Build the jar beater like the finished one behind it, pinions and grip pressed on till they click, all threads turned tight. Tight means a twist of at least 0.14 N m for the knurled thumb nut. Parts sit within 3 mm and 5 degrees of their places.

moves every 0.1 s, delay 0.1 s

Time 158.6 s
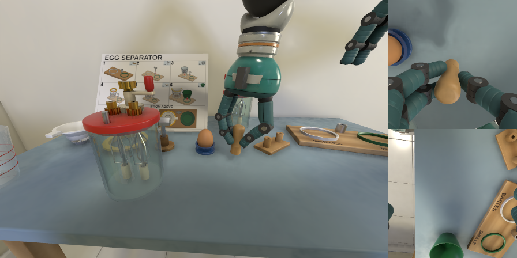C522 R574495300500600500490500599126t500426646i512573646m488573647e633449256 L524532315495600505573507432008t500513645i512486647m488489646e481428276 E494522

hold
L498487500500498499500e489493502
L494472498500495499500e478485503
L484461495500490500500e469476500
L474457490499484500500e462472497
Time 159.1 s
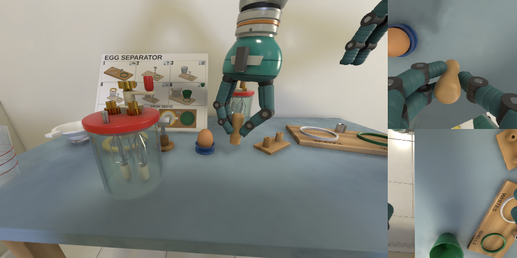C522 R574495300500600500490500599126t500426646i512573646m488573647e632449256 L522524315496600505577506436008t500513645i512486647m488489646e476425276 E494522

L465458487499477499500e453472496
L459462485500473499500t500491496i500508497m500505498e445475495
L456467483500471500500t500490496i500509497m500506498e441482495
L453471482500469500500e439489494
L451477481500467500500m500507498e438495492
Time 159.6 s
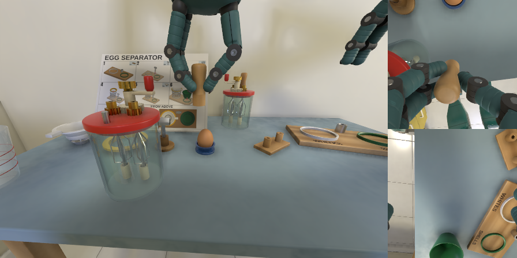C522 R574495300500600500490500599126t500426646i512573646m488573647e633449256 L501503307495600503597505478008t500512645i512486647m488489646e449411274 E494522

L449481481500466500500i500510496e437500489
L450489481500467500500e442505488
L454498482500469500500e450507487
L468508487499478500500e466510494
L482515493499487500500e482510500
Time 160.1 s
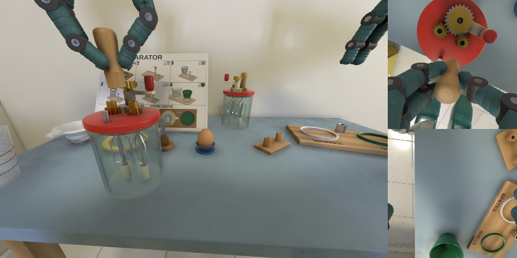C522 R574495300500600500490500599126t500426646i512573646m488573647e633449256 L475497297495600501593504536007t500512645i512487647m488489646e417411268 E494522

L493511498
L499504499
L501500500500500501500
hold
hold
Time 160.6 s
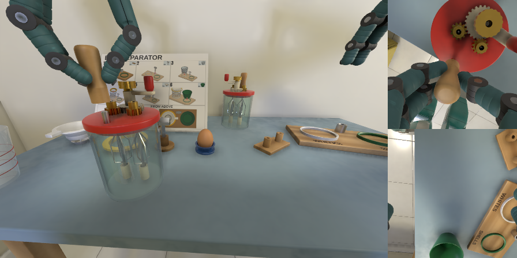C522 R574495300500600500490500599126t500426646i512573646m488573647e632449256 L472501296494600500590505543007t500512645i512487647m488489646e412413268 E494522

L501503500499500500500
L501506500
L501507500499500500500
L500506500
L500506500
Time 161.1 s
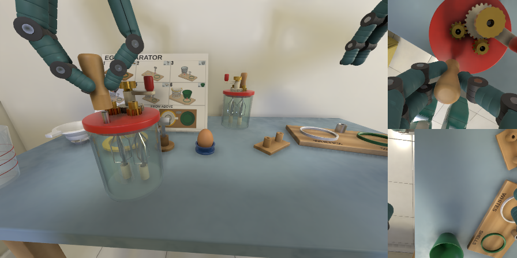C522 R574495300500600500490500599126t500426646i512573646m488573647e632449256 L472503296494600499590506543007t500512645i512487647m488489646e413414270 E494522

L500506500
hold
hold
hold
L500505500t500484492i500514494m500511495
L500511500t500477487i500520491m500517492
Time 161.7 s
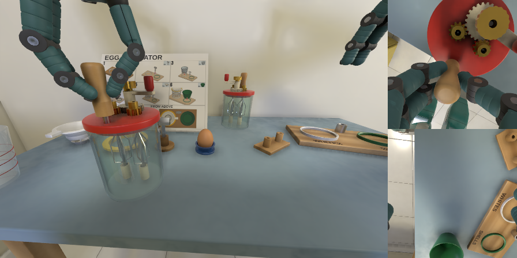C522 R574495300500600500490500599126t500426646i512573646m488573647e632449256 L472505296494600499590506543007t500512645i512487647m488489646e413415270 E494522

L500513500t500476487
L500511500i500521491
L500513500m500517492
L499516500i500520491
L499517500
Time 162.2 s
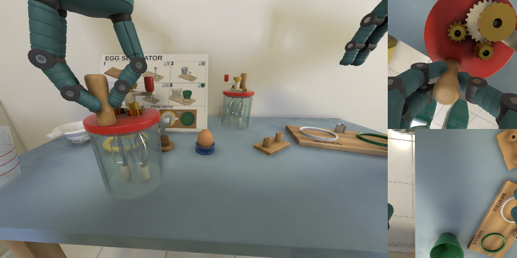C522 R574495300500600500490500599126t500426646i512573646m488573647e632450256 L472508296494600499590506543006t500511644i512486646m488490646e414417272 E494522

hold
hold
hold
hold
L498515500
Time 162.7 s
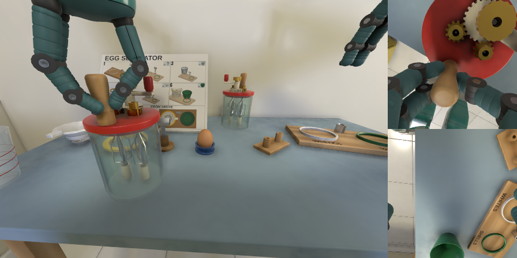C522 R574495300500600500490500599126t500426646i512573646m488573647e632450257 L472509296494600499590506543006t500510643i512484646m488490645e414417273 E494522

L498516500
hold
L497515500
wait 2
L497509500
L497503500
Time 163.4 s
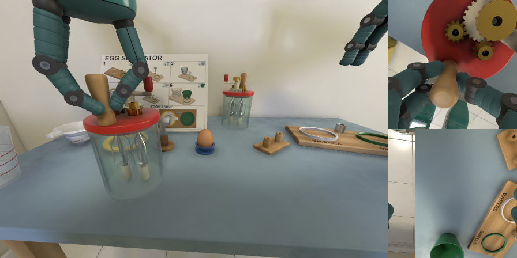C522 R574495300500600500490500599126t500426646i512573646m488573647e632450257 L472510296494600499590506543006t500510643i512484646m488490645e414417273 E494522

L497500500
L498497500e501496497
hold
hold
L500499500500500500500
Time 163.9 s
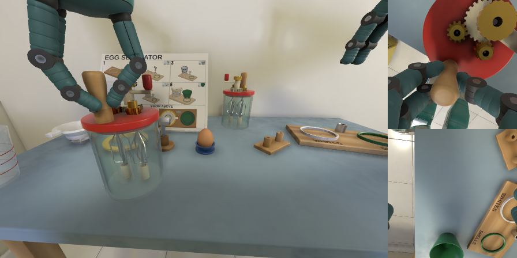C522 R574495300500600500490500599126t500426646i512573646m488573647e632449256 L472508296494600499590506543006t500510644i512484647m488490646e414416272 E494522

hold
hold
L500501500
L499502500t500483492i500518493m500513494
Lt500494497i500506498m500504498
Lt500501500i500499500m500499500
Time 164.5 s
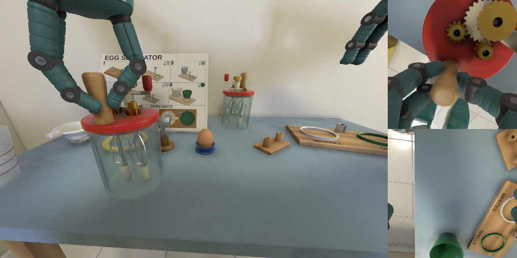C522 R574495300500600500490500599126t500426646i512573646m488573647e632449256 L472509296494600499590506542006t500510644i512484647m488490646e414416272 E494522

Lt500502500i500498500m500498500
Lt500503500i500497500m500496500
Lt500503500i500496500m500496500
Lt500514500i500489499m500484500
Lt500513501i500492499m500483500
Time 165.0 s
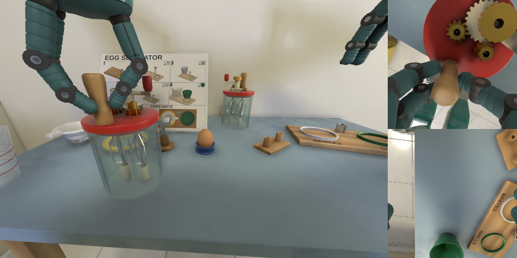C522 R574495300500600500490500599126t500426646i512573646m488573647e632449256 L472509296494600499590506543015t500515644i512479647m488486646e414416272 E494522

Li500496500m500488500
Lm500496501
L501499500i500501500m500501500
L501491500
L500482500t500501500m500501500
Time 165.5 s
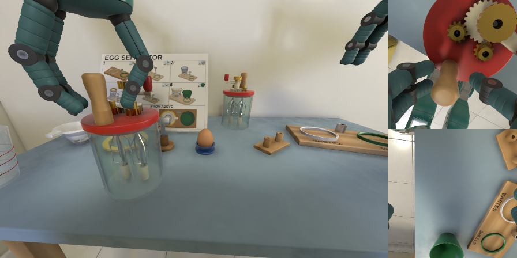C522 R574495300500600500490500599126t500426646i512573646m488573647e632449256 L472508296494600499590506543037t500527645i512473647m488473646e414416272 E494522

L499477500
L499475500
L500474501
L498474500
L490471497
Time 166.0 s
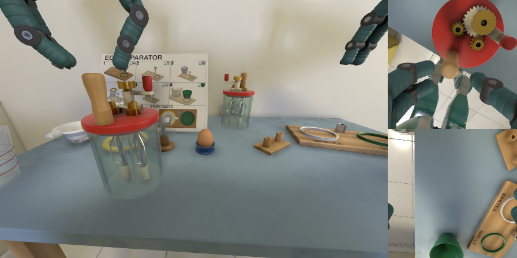C522 R574495300500600500490500599126t500426646i512573646m488573647e632449256 L472495296494600499590506542037t500528645i512474647m488473647e412413267 E494522

L479470492e476499482
L468476488e465509481
L462484487e461515480
L466492488e469513481
L476496491500500501500
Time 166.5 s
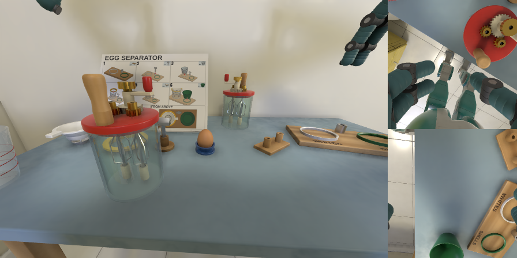C522 R574495300500600500490500599126t500426646i512573646m488573647e633449256 L457483290495600499590505542037t500528645i512474647m488473647e397415258 E494522

L488499496
L497500499
hold
L500500500
hold
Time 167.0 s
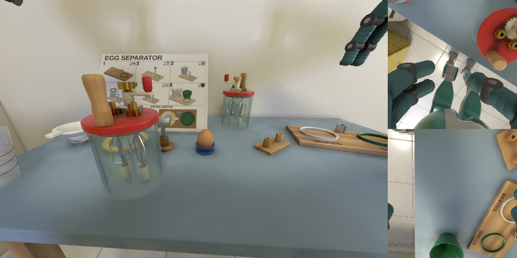C522 R574495300500600500490500599126t500426646i512573646m488573647e632449256 L452482289494600499590506542037t500528645i512474647m488473647e391417253 E494522

hold
hold
hold
hold
hold
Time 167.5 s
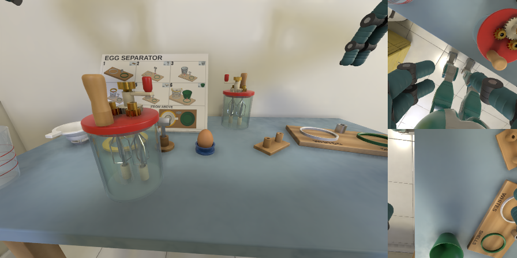C522 R574495300500600500490500599126t500426646i512573646m488573647e632449256 L452482289494600499590506542037t500528645i512474647m488473647e391417254 E494522

hold
hold
hold
hold
hold
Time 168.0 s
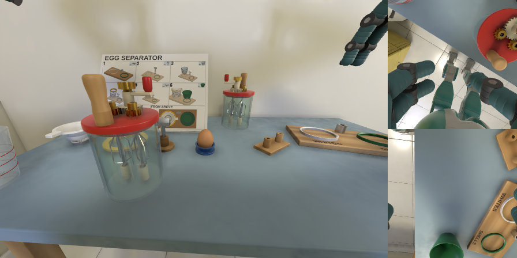C522 R574495300500600500490500599126t500426646i512573646m488573647e632449256 L452482289494600499590506542037t500528645i512474647m488473647e391417254 E494522

done
